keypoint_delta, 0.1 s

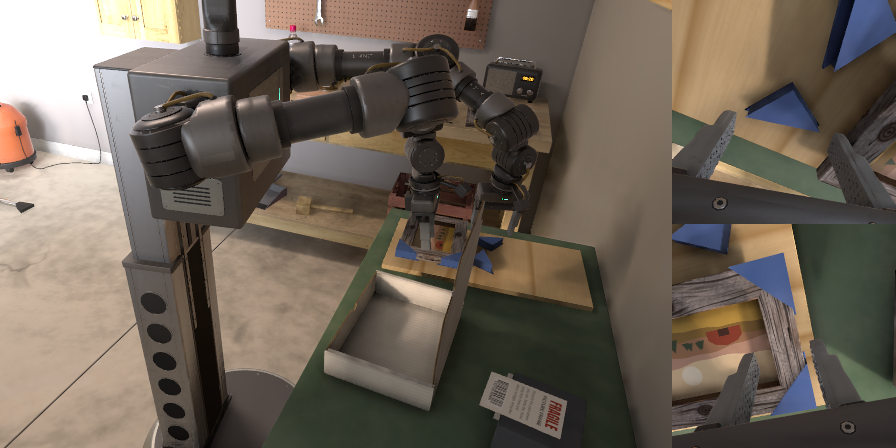R 232 580 942, 16 99 -5, -30 0 -95, 45. L 411 605 1039, 0 99 14, -100 0 5, 81. Base. Camera 1525, 2 50 86, 100 -4 0

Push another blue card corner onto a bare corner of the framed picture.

R500512498 L500515500 B500500500
